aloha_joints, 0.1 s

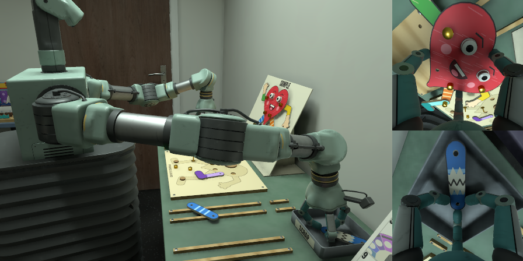R joints 90 43 -109 53 -106 79 -10, 643 -444 -2, 16 -6 -99, -99 3 -16, 28, tips 0 -24 132, 21 12 132, -16 9 130. L joints 72 31 -52 68 117 -139 -112, 611 288 59, 0 0 -100, 98 -21 0, 119, tips 0 71 147, 58 -29 148, -59 -29 148. Torso joints 293. Base. Camera 118 -885 477, 33 89 -32, 94 -35 0
[1.255, 0.546, -0.914, 1.185, 2.038, -2.425, -1.953, 0.84, 0.000, 0.071, 0.147, 0.058, -0.029, 0.148, -0.059, -0.029, 0.148, 1.579, 0.746, -1.897, 0.928, -1.848, 1.378, -0.177, 0.20, 0.000, -0.024, 0.132, 0.021, 0.012, 0.132, -0.016, 0.009, 0.130, 0.293, 0.000, 0.000, 0.000]

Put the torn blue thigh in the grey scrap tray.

[1.256, 0.546, -0.914, 1.184, 2.040, -2.425, -1.953, 0.73, 0.001, 0.055, 0.149, 0.043, -0.015, 0.148, -0.047, -0.020, 0.149, 1.578, 0.746, -1.897, 0.928, -1.849, 1.378, -0.176, 0.10, 0.000, -0.018, 0.129, 0.016, 0.004, 0.128, -0.016, 0.009, 0.130, 0.293, 0.000, 0.000, 0.000]
